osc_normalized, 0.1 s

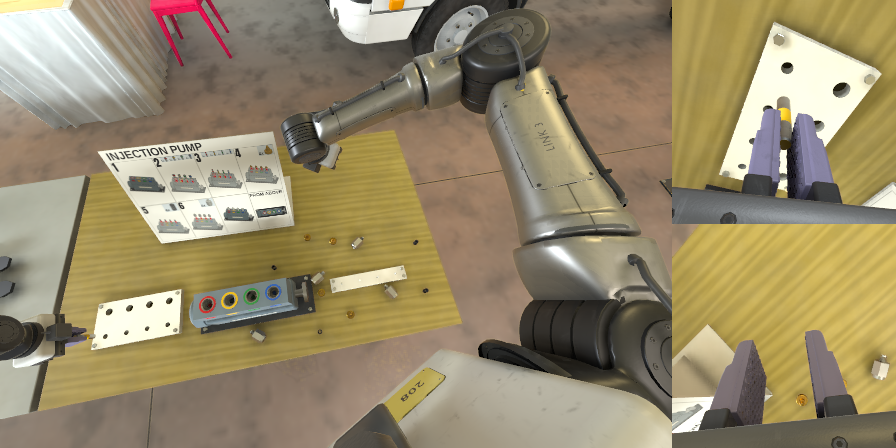R 553 -240 267, 25 -42 -87, -86 -51 0, 33. L 554 525 118, 0 1 -100, 98 -20 0, 10. Base. Camera 207 -32 791, 31 -21 -93, -57 -82 0

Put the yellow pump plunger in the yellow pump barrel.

[0.000, 0.000, 0.000, 0.000, 0.000, 0.000, 0.31, -0.041, -0.103, 0.096, -0.009, 0.002, 0.028, 0.99, 0.000, 0.000, 0.000]
